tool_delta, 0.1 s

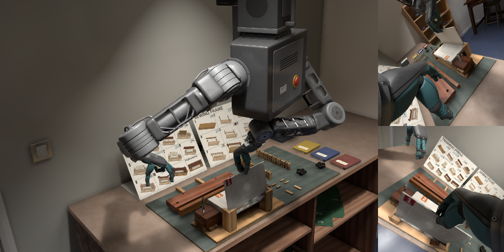R 174 818 1439, 10 99 -8, -61 13 78, 0, tips 15 40 124, 24 53 125, 7 54 125, -10 42 56. L -177 859 1469, 0 100 0, -95 0 -30, 86, tips 15 4 124, 24 -97 125, 6 -97 125, -10 -40 66. Base. Camera 1059, -2 39 92, 100 6 0

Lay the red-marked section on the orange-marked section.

R499529507530503500501t502516494i498491496m499492496r500500500 L500500500t500500500i500500500m499500500r500500500 B500500500
